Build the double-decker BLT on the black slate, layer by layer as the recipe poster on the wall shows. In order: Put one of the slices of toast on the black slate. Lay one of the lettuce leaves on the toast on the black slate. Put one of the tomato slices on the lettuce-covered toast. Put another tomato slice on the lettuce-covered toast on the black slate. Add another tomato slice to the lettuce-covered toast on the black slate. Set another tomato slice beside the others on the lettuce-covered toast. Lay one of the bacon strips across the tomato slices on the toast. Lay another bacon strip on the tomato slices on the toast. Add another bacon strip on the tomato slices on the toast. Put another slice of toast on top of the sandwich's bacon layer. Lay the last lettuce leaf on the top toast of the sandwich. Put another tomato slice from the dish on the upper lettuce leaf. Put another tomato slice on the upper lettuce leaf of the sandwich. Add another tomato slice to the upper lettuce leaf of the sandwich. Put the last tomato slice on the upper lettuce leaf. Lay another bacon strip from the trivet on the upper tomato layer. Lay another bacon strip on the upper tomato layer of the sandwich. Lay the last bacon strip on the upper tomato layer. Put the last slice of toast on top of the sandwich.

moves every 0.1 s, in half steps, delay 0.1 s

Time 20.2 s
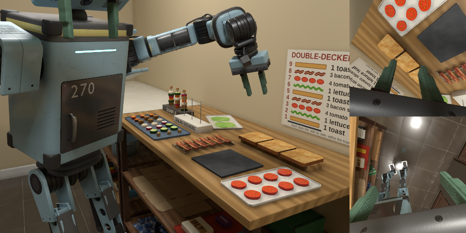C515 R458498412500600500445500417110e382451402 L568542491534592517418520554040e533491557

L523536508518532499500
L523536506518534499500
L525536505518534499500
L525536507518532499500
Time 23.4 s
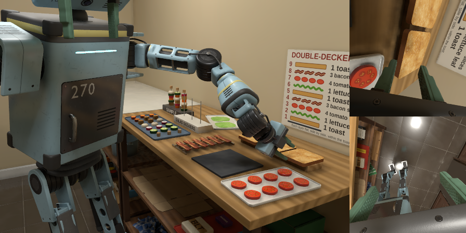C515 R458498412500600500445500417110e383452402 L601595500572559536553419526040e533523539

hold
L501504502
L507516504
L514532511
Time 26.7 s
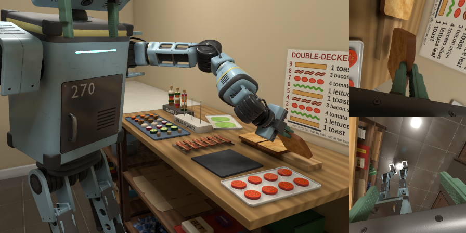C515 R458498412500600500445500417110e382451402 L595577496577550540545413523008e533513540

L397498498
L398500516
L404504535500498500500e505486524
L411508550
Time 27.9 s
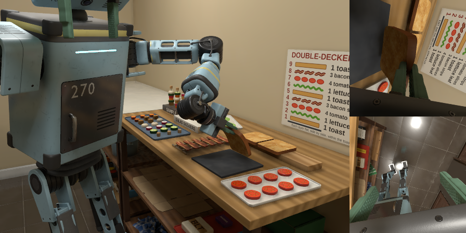C515 R458498412500600500445500417110e382451402 L556581516576550541544413524008e536511555

hold
L500500500
hold
hold
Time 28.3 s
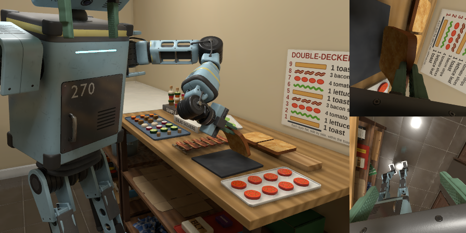C515 R458498412500600500445500417110e382451402 L556581516576550541544413524008e536511555

hold
hold
hold
L500516500
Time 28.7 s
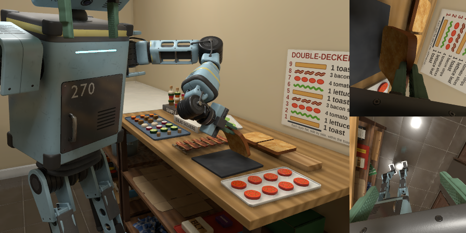C515 R458498412500600500445500417110e382451402 L556581516576550541544413524008e536511555

L498530499
L482532489499500504500
L465530479496500507500
L452536473495500510500
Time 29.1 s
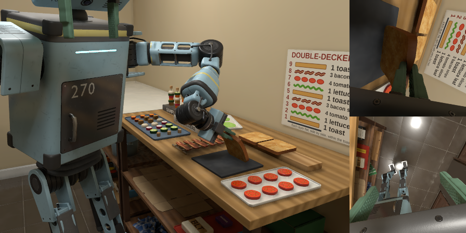C515 R458498412500600500445500417110e382451402 L552588514575553540546415525007e536516552

L450544473495500512500
L455552476493500512500
L463558480493500511500
L472554483495500510500
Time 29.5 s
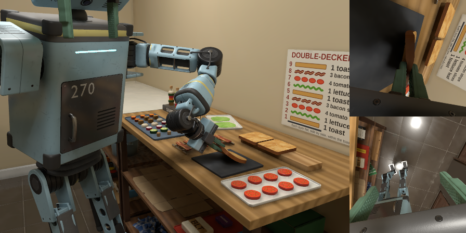C515 R458498412500600500445500417110e382451402 L543597509570560538553420528007e535522547

L482544489497500509507
L493522496
L501502502498500501513
L502494501
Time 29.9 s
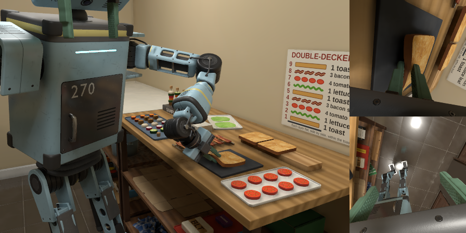C515 R458498412500600500445500417110e382451402 L540604508567564537556423530024e533527545

L498496499
hold
hold
hold
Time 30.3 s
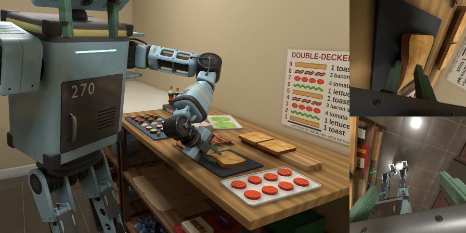C515 R458498412500600500445500417110e382451402 L539604507567564537556423531024e533527545

L480492489
L461482481498500501522e496494472
L467472493493492504500e502474487
L485464521487480506500e511458522
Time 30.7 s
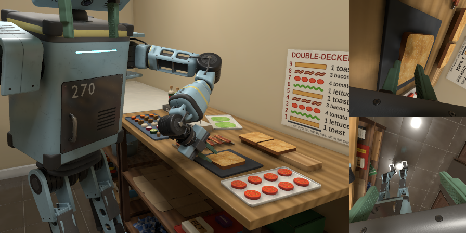C515 R458498412500600500445500417110e382452402 L534600505566566537557425534041e533525542

L507464557481474508500e516458568
L519474582480472510500
L523484597482472510500
L526488599483474507500
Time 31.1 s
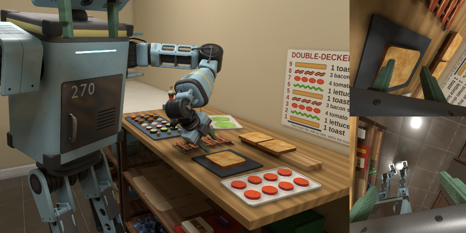C515 R458498412500600500445500417110e382452402 L536594519555574539553433552046e536518556

L526490599483476507500
L526492599485478507500
L526494599485478507500
L526496599485478507500
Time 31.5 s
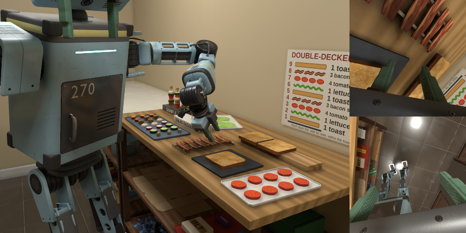C515 R458498412500600500445500417110e382452402 L543592543542582538544445571046e531514592

L526496601485480507500
L526498601487480506500
L528500598487478506500
L528500598485480507500
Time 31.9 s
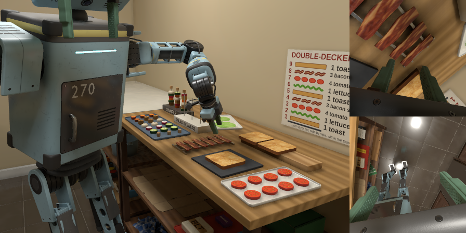C515 R458498412500600500445500417110e382452402 L549592565532588534535456583046e517515617

L528500600485480507500
L526502599487480506500
L528504598487478506500
L528504598485478507500
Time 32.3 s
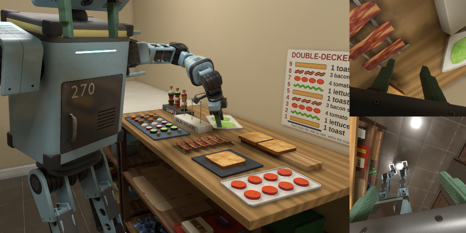C515 R458498412500600500445500417110e382452402 L554592584523593529525465591046e503517629

L528506598485480507500
L527508596485480507500e456512526
L528508598485478507500e467514516
L527510596485476507500
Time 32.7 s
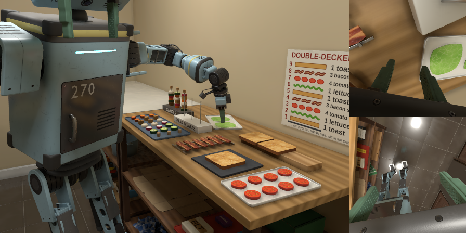C515 R458498412500600500445500417110e382452402 L561594609513597520509479597046e490519638

L527514596485476507500
L526516594483476507500
L525522584481474508500
L520530573481472508500
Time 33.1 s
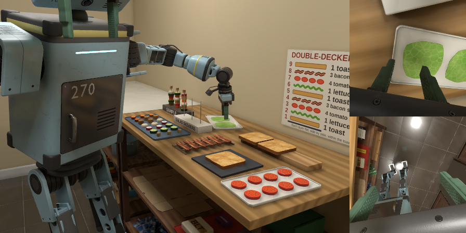C515 R458498412500600500445500417110e382452402 L567598629505600508491492599046e491519637

L513528548485476507500
L507522523489484505500
L502512508494492502500
L501504502
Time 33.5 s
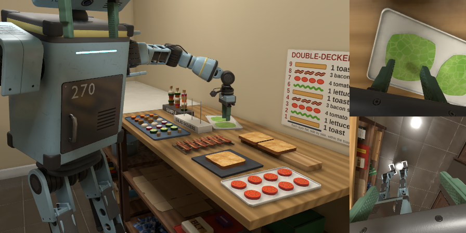C515 R458498412500600500445500417110e382452402 L569602636500600500478500598046e496519634

hold
hold
L498512501501496502500
L498524501501494502500
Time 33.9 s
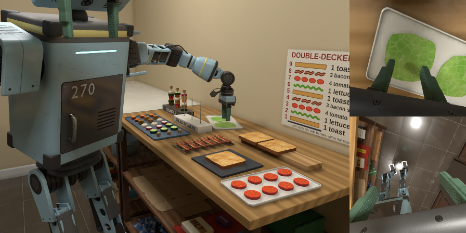C515 R458498412500600500445500417110e382452402 L568604636500600500477500597046e497519634

L498530501
L498528501500498500500
L500520500500498500500
L500512500
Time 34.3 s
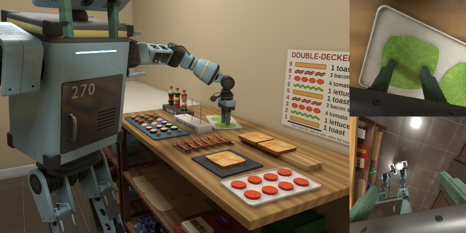C515 R458498412500600500445500417110e382452402 L568609636499600500475500597046e499519632

L500506500
L500504500500500500493
hold
hold
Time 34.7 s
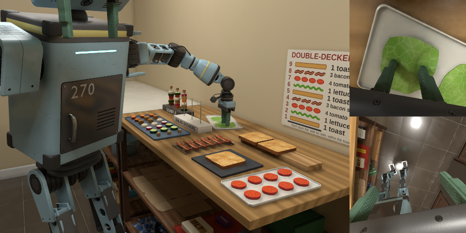C515 R458498412500600500445500417110e382452402 L568610636500600500475500597039e500519632

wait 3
L500504500500500500490
L500504500500500500490
L500504500500500500490
L499504502500500500490
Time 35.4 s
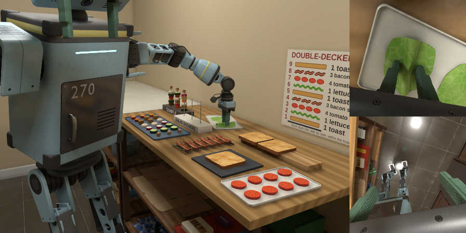C515 R458498412500600500445500417110e382452402 L568610636500600500475500597030e500519632

L499504502500500500490
L498504501500500500490
L500504500500500500493
L500504500500500500495
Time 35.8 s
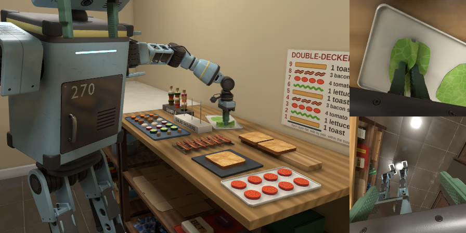C515 R458498412500600500445500417110e382452402 L568610636500600500475500597010e500519632

hold
hold
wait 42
L500476500
L500450500500498500500
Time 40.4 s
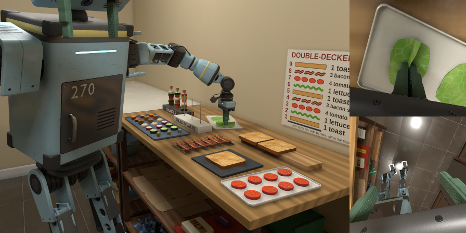C515 R458498412500600500445500417110e382452402 L568609636500600501475499597003e499519633

L501438496500490500500
L502438485500480500500
L508450464500470500500
L510464443499466502500
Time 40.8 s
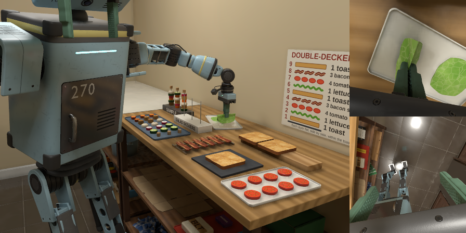C515 R458498412500600500445500417110e382452402 L569596634501600500464500593003e494518635

L509474426499464502500
L508480416500464500500
L503484407500462500500
L501484399500462500500
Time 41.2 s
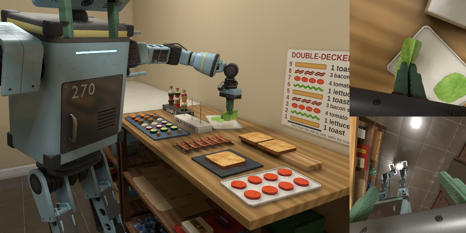C515 R458498412500600500445500417110e382452402 L570591619500600500443500582003e497517634

L498486396500464500500
L495488393498464501500
L492492396498464501500
L489492395500464500500
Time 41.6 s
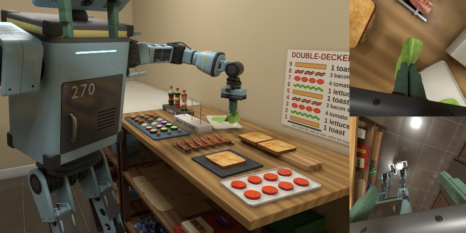C515 R458498412500600500445500417110e382452402 L570588594500600500421500561003e504516629

L487494395500464500500
L485494396498464501500
L483496396498464501500
L481498397501466502500e545488455
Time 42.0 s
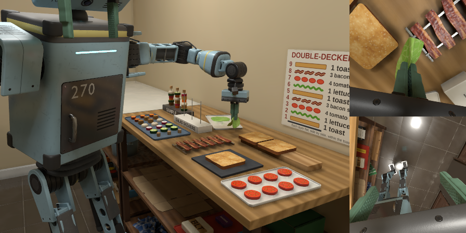C515 R458498412500600500445500417110e382452402 L567586571501600500407501538003e512515622

L479500396501466502500e547486448
L477498396498464501500
L473502397498464501500
L472504400500464500500
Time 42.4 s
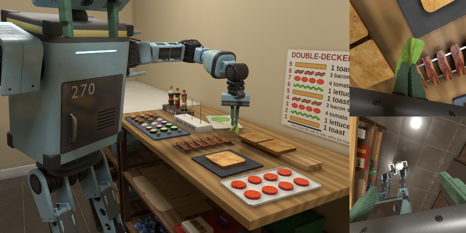C515 R458498412500600500445500417110e382452402 L562586548500600500401500512003e522513610

L471506402500462500500
L467508404498462501500e536494433
L465512410498462501500
L467514420500462500500
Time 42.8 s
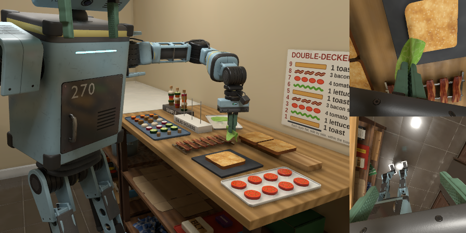C515 R458498412500600500445500417110e382452402 L555587529500600500401500488003e528513599

L470520434500464500500
L474522447500464500500
L481522466498470501500
L489518485498478501500
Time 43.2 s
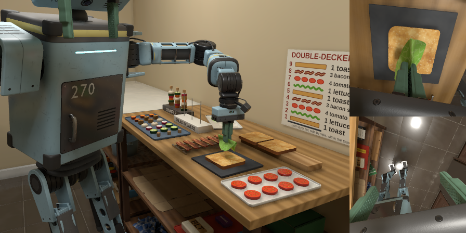C515 R458498412500600500445500417110e382452402 L549591514501600500408501461003e533514587

L496510495
hold
L500500500500500500500
hold
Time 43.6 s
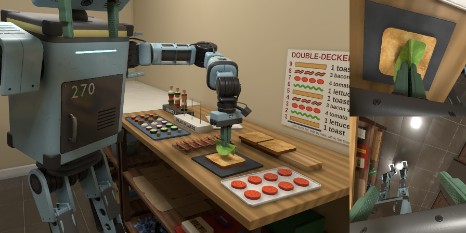C515 R458498412500600500445500417110e382452402 L547594511500600499412500452003e534515585

L501504502
L501520504
L503538503
L502546501502498499500e502512487
L502542501
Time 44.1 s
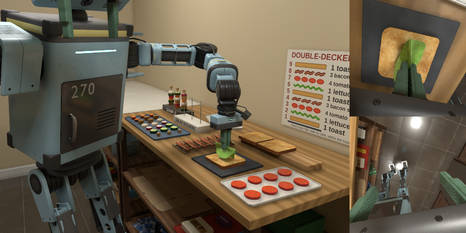C515 R458498412500600500445500417110e382452402 L547600512500600500412500452003e534518583

L502530499500500500500
L500520500
L498510501
hold
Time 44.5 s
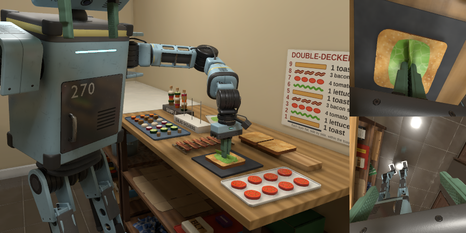C515 R458498412500600500445500417110e382451402 L548605512500600500413500451003e534520582

L500500500
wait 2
L500502500
L500504500
hold
